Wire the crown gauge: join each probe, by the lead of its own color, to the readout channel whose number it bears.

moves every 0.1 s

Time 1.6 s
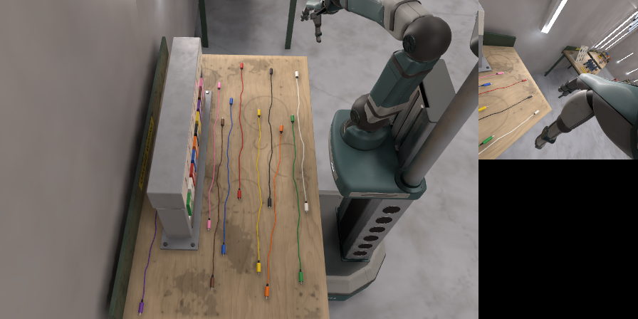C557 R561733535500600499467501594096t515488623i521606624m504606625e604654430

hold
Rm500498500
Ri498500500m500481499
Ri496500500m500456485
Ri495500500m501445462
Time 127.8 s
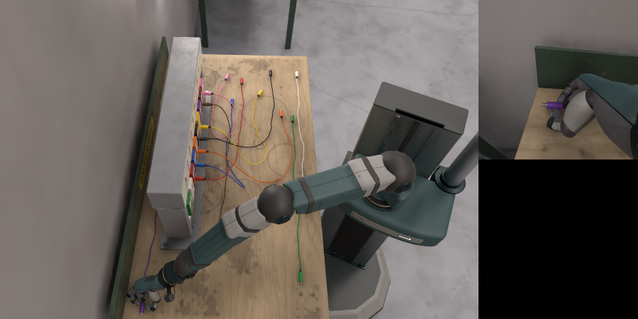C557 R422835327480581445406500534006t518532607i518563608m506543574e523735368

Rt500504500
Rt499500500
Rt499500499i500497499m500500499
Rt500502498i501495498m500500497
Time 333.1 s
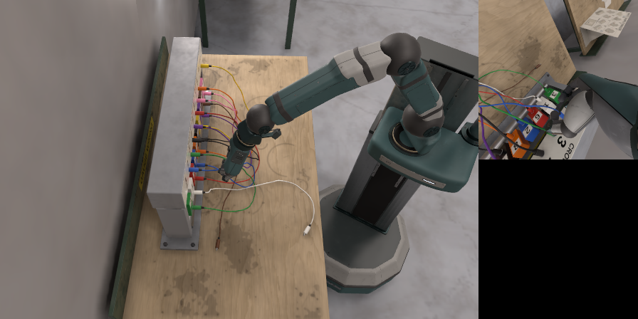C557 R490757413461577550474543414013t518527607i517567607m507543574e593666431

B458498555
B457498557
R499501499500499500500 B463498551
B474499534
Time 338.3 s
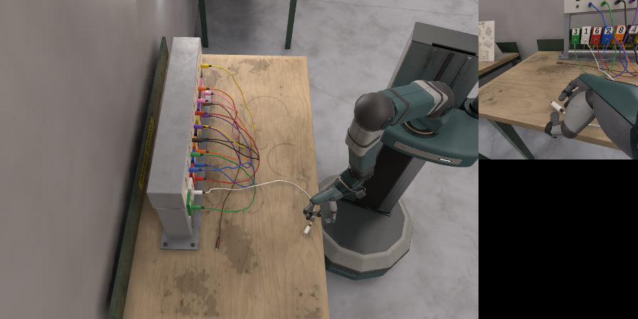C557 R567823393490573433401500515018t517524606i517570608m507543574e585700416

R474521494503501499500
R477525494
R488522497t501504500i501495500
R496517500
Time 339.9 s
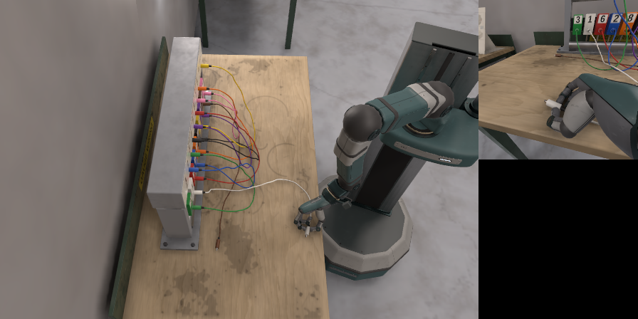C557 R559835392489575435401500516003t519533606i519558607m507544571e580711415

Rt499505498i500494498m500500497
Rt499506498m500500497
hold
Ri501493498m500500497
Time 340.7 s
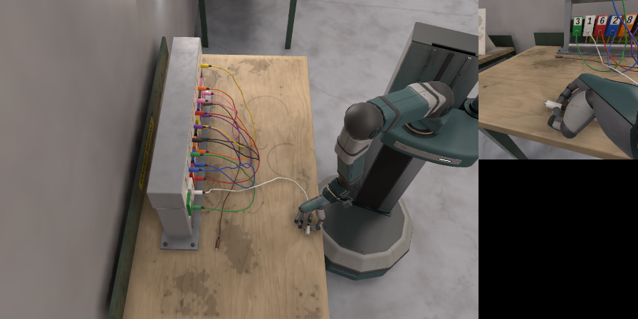C557 R559833392489575435401500516001t518534606i518557608m507544564e580710416

R498481500498503498500t500504498i501494497m500501498
R494477501496506496500
R488473502493509494500
R482469503492512492500
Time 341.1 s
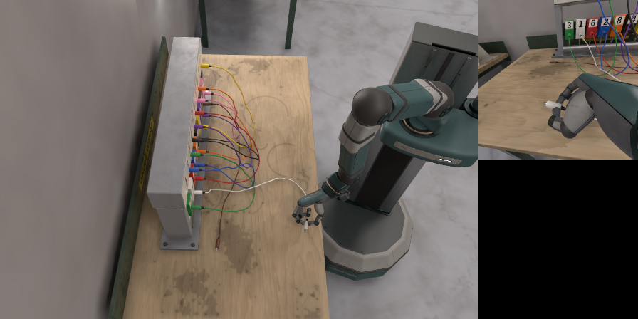C557 R555823392488570430404509526002t518534606i518557608m507545562e583699419

R477468503491513491500
R474469504491514491500
R473470504491514491500t500506498i501492496
R472471504491514491500t501507497i502491495
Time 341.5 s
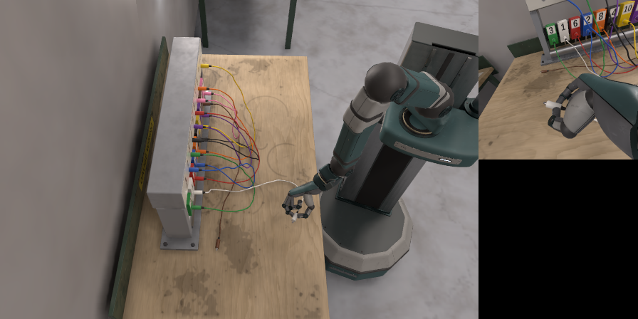C557 R544809393482563424413526542002t518534606i518557608m507545562e589685427

R470471504491514492500t501508496
R469472505490514492500t501509496i502489494
R468472505490515492500t501510495i502488493
R467472505491515492500t501511495
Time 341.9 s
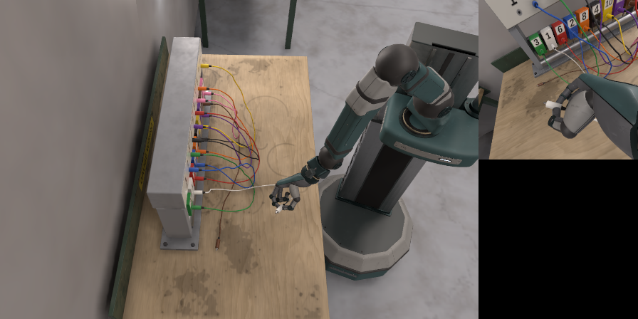C557 R532798394474555421426541553002t518534606i518557608m507545562e595677433

R466473504491514493500
R466474504491514493500
R465475504491515493500
R464475504490515493500
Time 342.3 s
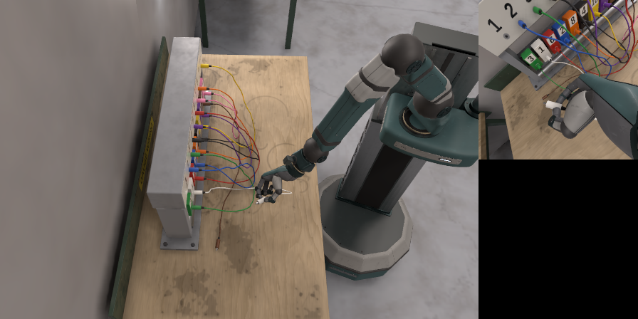C557 R516786396461547421445558561002t517534606i518557608m507545562e598672437

R462476504491515493500
R461477503491515493500
R460479503491515493500
R459481503491515493500
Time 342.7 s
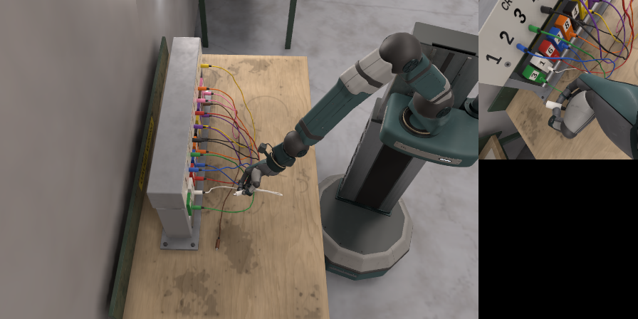C557 R501777396450541424463570562002t517534606i518557608m507545562e597673439

R457483503491515493500
R455486501491515494500
R457489500491514494500
R465494500493511496500
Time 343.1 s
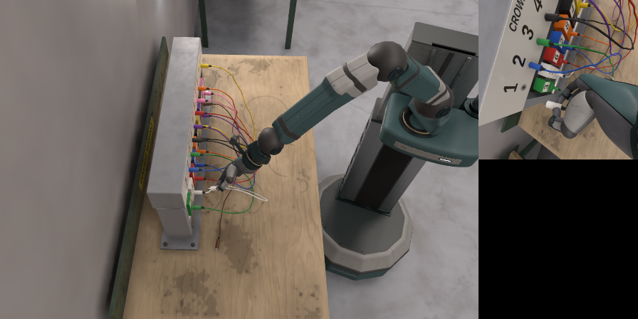C557 R480770397437537432486581557002t517534606i518557608m507545562e590679438

R474497501496507498500
R481499501498504499500
R487500501t502508497i502491495
Rt501504498i501494496
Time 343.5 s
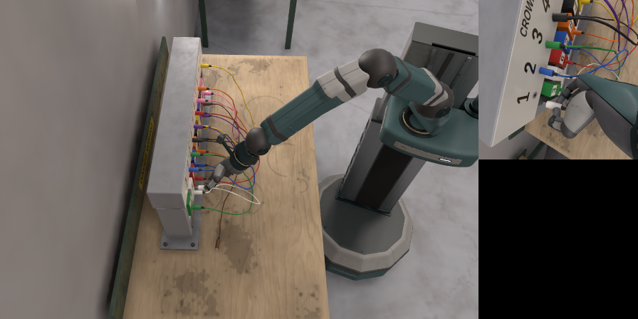C557 R472770397434536434490583555002t518534606i519557608m507545562e585684438

hold
hold
hold
hold
R496500502499504495500
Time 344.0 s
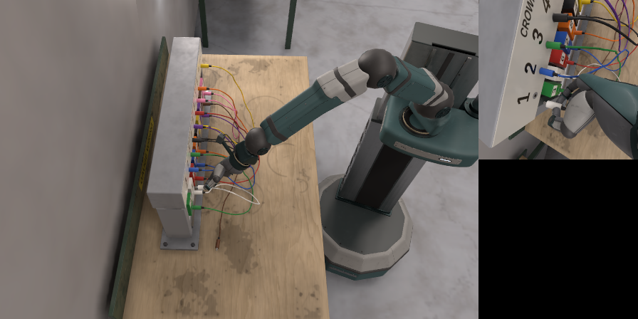C557 R472770397434536434490583555002t518534606i518557608m507545562e585684438

R493500503498507491500
R490500502499505493500
R489501501500502497500
R491500500
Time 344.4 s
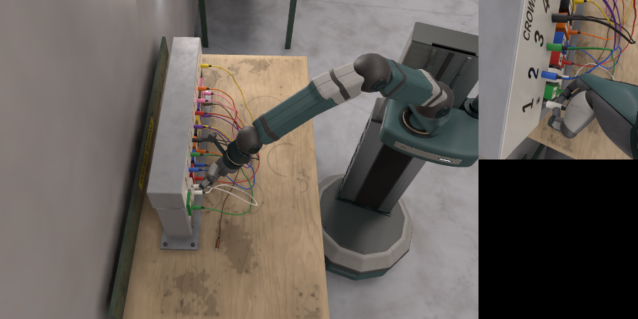C557 R469770398433541438501584554002t518534606i518557608m507545562e582688437

R493500500t500505498i501493497
R495499500
R496500500t500506497i501492496
R496500500t501507497i502491495
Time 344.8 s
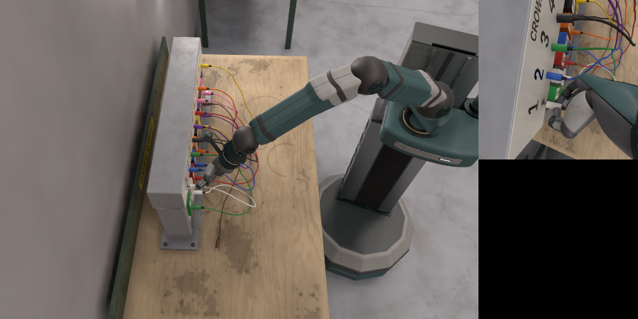C557 R466770398433541438501584554002t517534606i518557609m507545562e581690437

R496500500500500500500t501509496i502490494
Rt501510496i502489494
Rt502511495i503488493
hold
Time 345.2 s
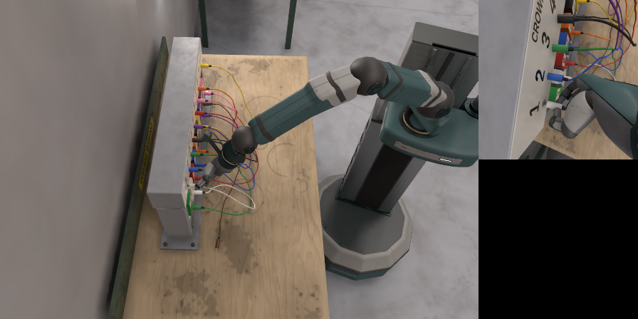C557 R466770399433541438502584554002t516534606i518557608m507545562e581691437

Ri501487493
Ri495488493
hold
Rt503511494i499487492
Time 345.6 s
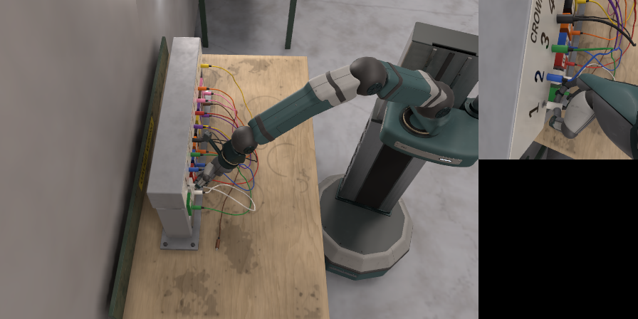C557 R466771399433541439502584554001t516535606i526557609m507545562e581691437

hold
R499497497500499501500
hold
hold
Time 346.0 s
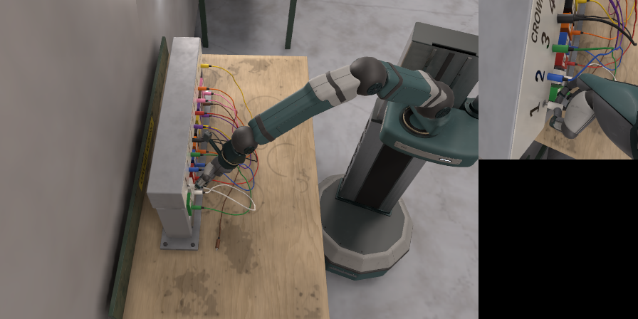C557 R466770399432541439502584554001t516535606i521558609m507545562e581691437

hold
hold
R502501499
R505502499501499499500
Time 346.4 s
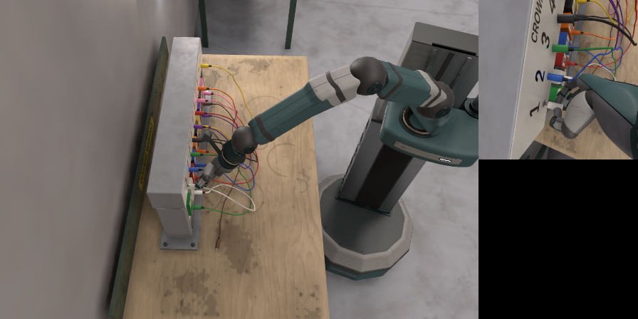C557 R466771399432541439502584554001t516535606i521558609m507545562e581690437

R506501499
R506500499t503508497i500490494
R503500500500500500500t503505498i499492496
R501500500t502505498
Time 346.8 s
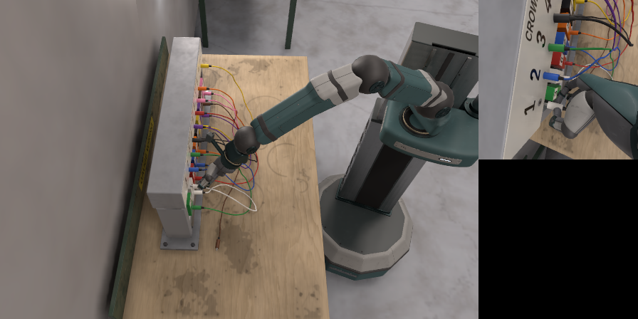C557 R468771399433542438502584554002t516535606i521557609m507545562e582689437

hold
hold
hold
hold
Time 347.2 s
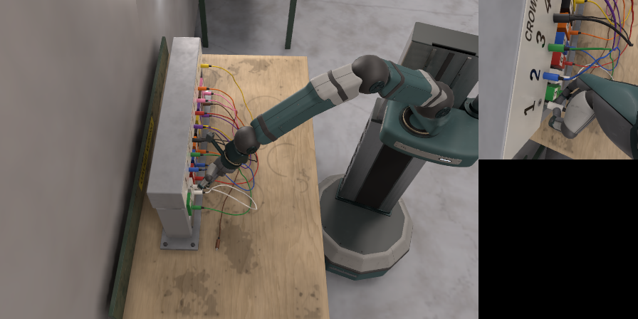C557 R468771399433542438502584554002t517534606i519557609m507545562e582689437

R499498500503498497500
R497496501505495494500
R495497501504496495500
R495499500
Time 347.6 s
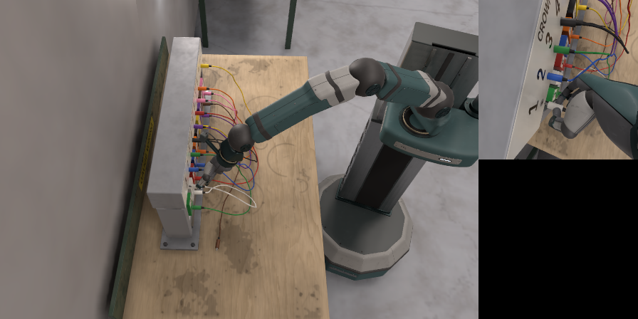C557 R467770399439549438505581559002t517534606i519557609m507545562e580691437

R495499500t501507497i501491495
R495500500500500500500t502508496i502490494
R495500499t502509496i502489494
R496500499t502511495i502488493
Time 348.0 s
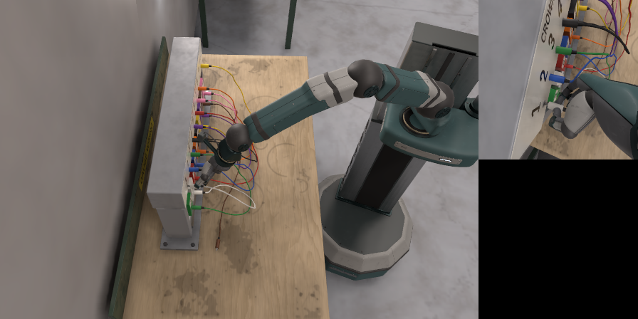C557 R466770399438549438505581559002t516534606i518557609m507545562e579693437

R496499498t502512495i502487492
R496500498t503512494
hold
hold
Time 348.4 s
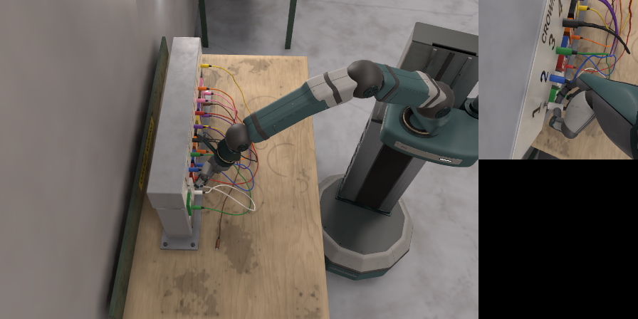C557 R466770399438549438505581558002t516534606i521557609m507545562e579693437

R497499498
hold
R497499497
hold
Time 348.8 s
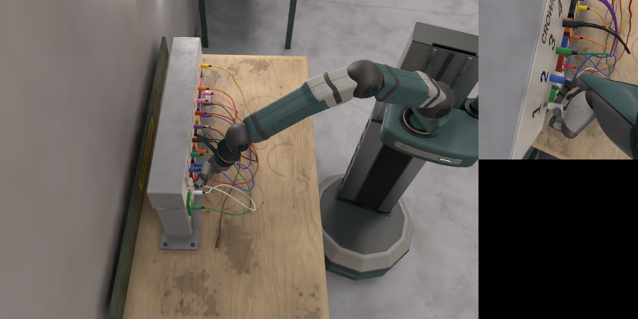C557 R465770400438549438505581558002t516534606i521557610m507545562e579693437

hold
hold
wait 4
R501500498
R504500499500499500500
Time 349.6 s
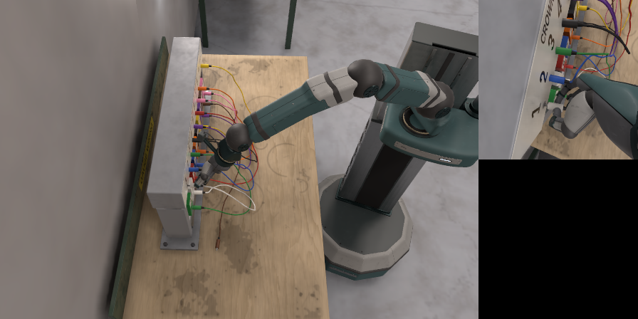C557 R466770400438548438505581558002t516534606i521557610m507545562e579693437

R505500498
R505500499
hold
Rt502509496i499490494
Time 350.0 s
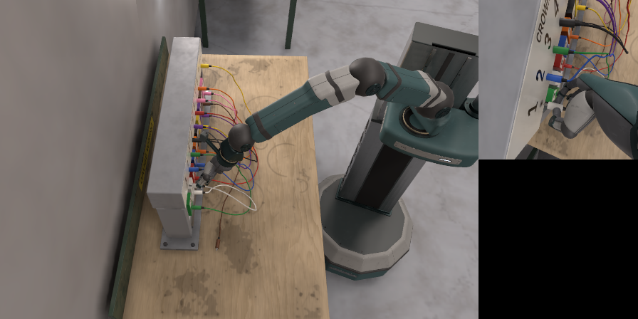C557 R467771399438548438505581558002t517534606i521557610m507545562e580691437

Rt501506497i498493495
hold
R501500500
hold
hold
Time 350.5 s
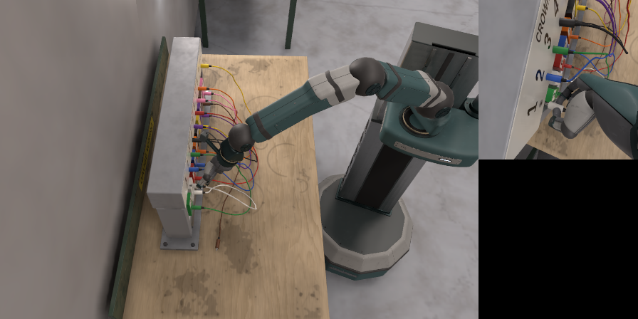C557 R467771399438549438505581559002t517534606i518557609m507545562e580691437

R499499499501499498500
R498499498503497496500
R496499499
R495500500
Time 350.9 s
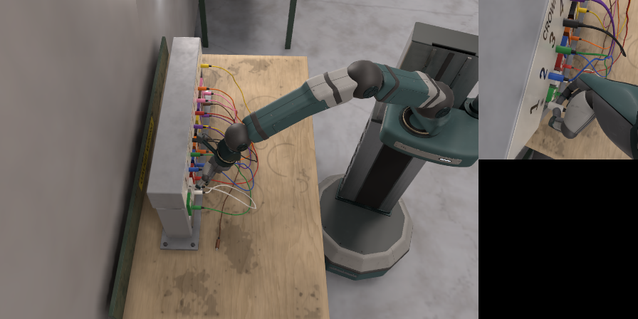C557 R467771399442552438506579561002t517534606i518557609m507545562e579694437

R496499500
R496500499t502507497i502491496
R496500499t502508496i502490495
R496500499t502510496i502489494
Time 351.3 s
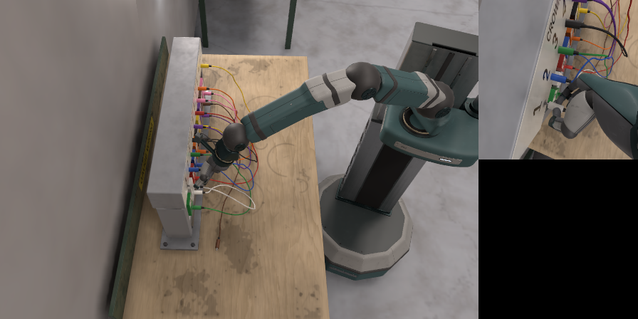C557 R466770399442552438507579561002t517534606i519557609m507545562e578695437

R496500499t502511495i502488493
Rt502512494i503487492
Rt503513493
R497501499
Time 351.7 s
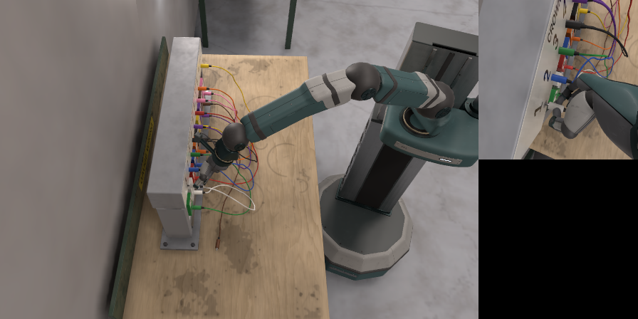C557 R465770399441552438507579561002t516534607i518557609m507545562e578695437

hold
hold
R500500499
R504500499500500500500
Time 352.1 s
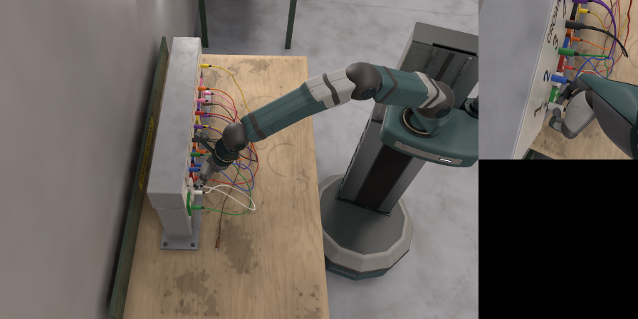C557 R465770400441552438506579561002t516534607i518557609m507545562e578695437

R505501498
R505501499
R504499498
Rt501509496i502490495
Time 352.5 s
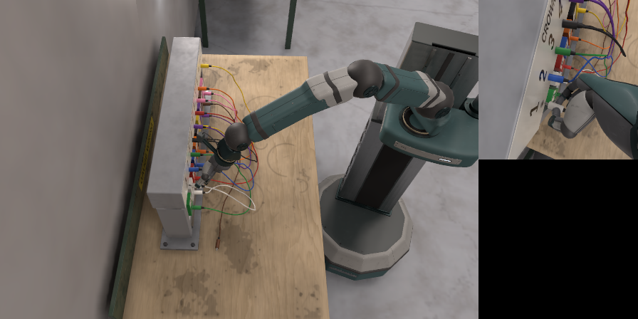C557 R467770399441552438507580560002t518534607i518557609m507545562e579693437

R501500499t500506497i501493496
hold
hold
hold
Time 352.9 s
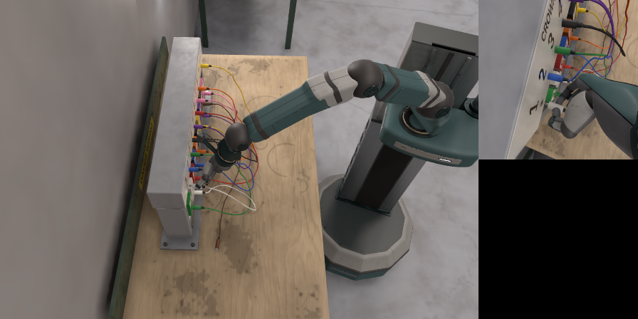C557 R467770399441552438507579560002t517534607i518557609m507545562e579693437

R499500500502497498500
R498500500504494497500
R497500500
R498500499501498500500t501507497
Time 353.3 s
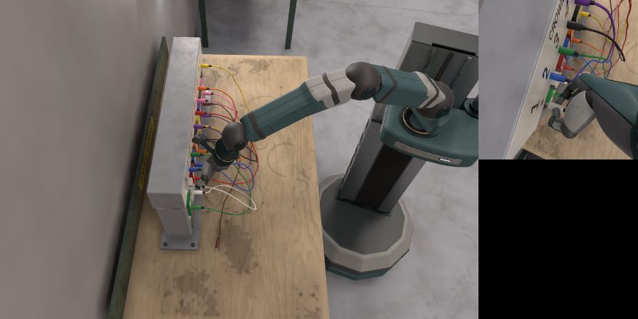C557 R467771399446556437506577563002t517534607i518557609m507545562e578695437

Rt501508496i502491495
Rt501510495i502490494
Rt501511495i502489494
Rt501512494i502488493
Rt502513493i503487492
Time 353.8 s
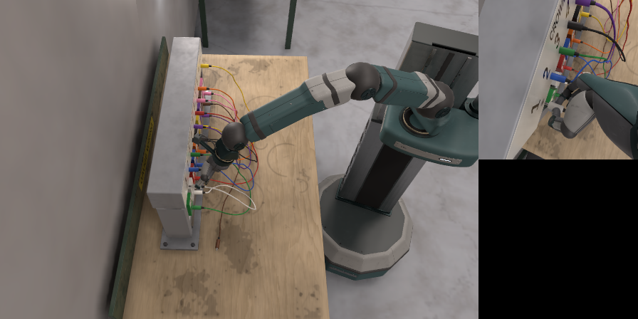C557 R467771399446556437505577564002t517534607i518557609m507545562e578695437

R499499500500500499500
R499498500
hold
R499498499500499499500
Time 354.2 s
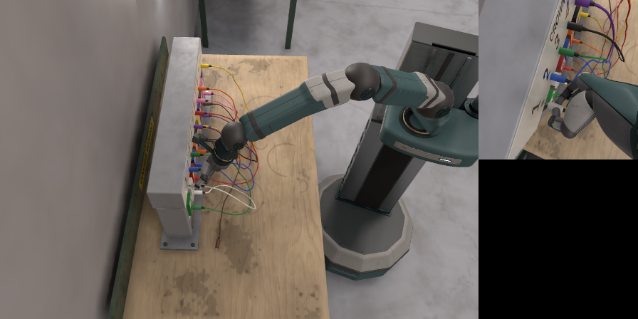C557 R467770399446556437506577564002t518534607i518557609m507545562e578695437

hold
hold
hold
R499500499499500503500
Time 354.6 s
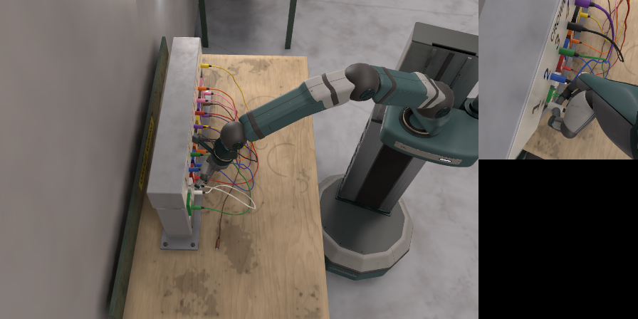C557 R467770399447557437507577564002t518534607i518557609m507545562e577696437

R498500499498501505500
R497500499498501504500
R496500499
R496500498
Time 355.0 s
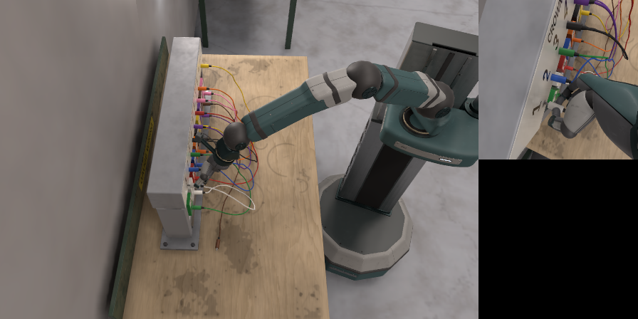C557 R466770399443553437504579562002t518534607i518557609m507545562e578694437

R496500498
R496500498
hold
hold
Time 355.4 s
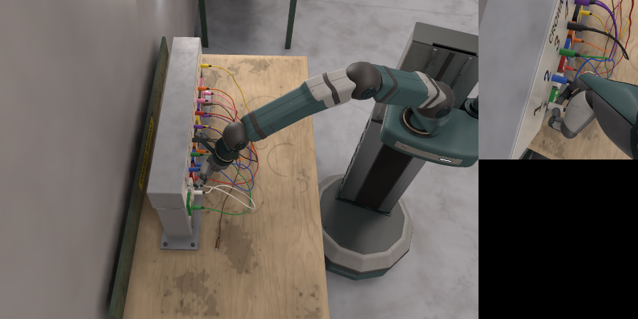C557 R466770400443553437504579562002t517534607i518557609m507545562e578695437

hold
R497500497497504500500t502516491i503485490m500500501
R497499498494510500500t503523486i505479484
R497500498493510502500t504525484i506477482
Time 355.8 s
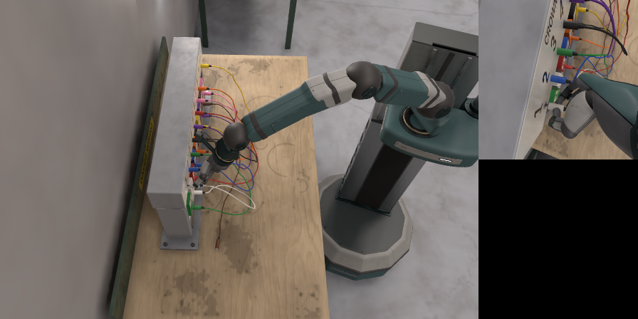C557 R465770400439551439507580559002t517534607i519557609m507545563e578694437

R497500498494507503500
R496499497497504503500t505525483i506476481
R494498497m500500499
R493498497
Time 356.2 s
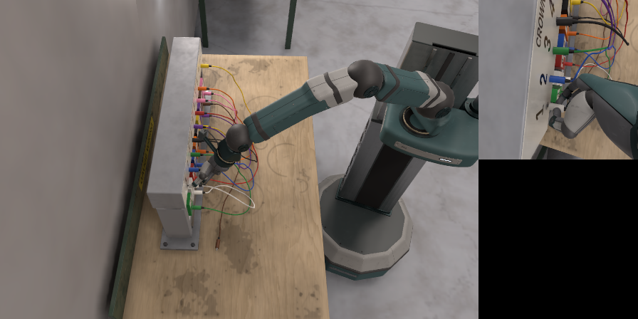C557 R464769400432545442510584553002t516534607i518557609m507545563e579693437

R491497497500500500500
R491497497
R490497497
R491498497
